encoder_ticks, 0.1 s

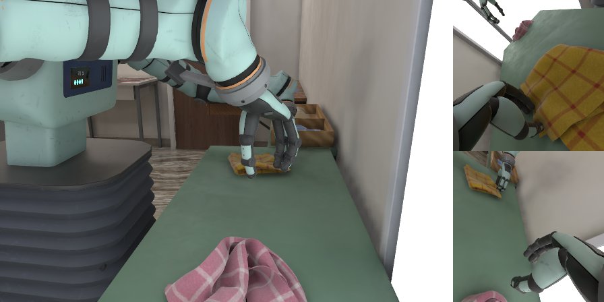R joints 60 82 -49 119 103 -61 23, 474 -226 142, -1 0 -100, 70 71 -1, 39, tips 13 14 105, 18 65 105, 4 65 105. L joints 42 50 -31 94 109 -82 -22, 502 198 13, 1 -1 -100, -23 97 -1, 23, tips 13 -21 104, 18 -55 104, 3 -57 105. Torso joints 224. Base. Camera 489 -668 297, -15 95 -29, 99 15 -1
2732,2985,1485,3403,3215,1356,2310,39,13,14,105,18,65,105,4,65,105,2522,2619,1699,3112,3283,1111,1800,23,13,-21,104,18,-55,104,3,-57,105,224,0,0,2048

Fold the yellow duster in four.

2732,2985,1485,3403,3215,1356,2310,39,12,13,105,18,65,105,4,66,105,2521,2618,1697,3111,3279,1112,1801,13,14,-31,102,18,-53,104,3,-55,105,224,0,0,2048
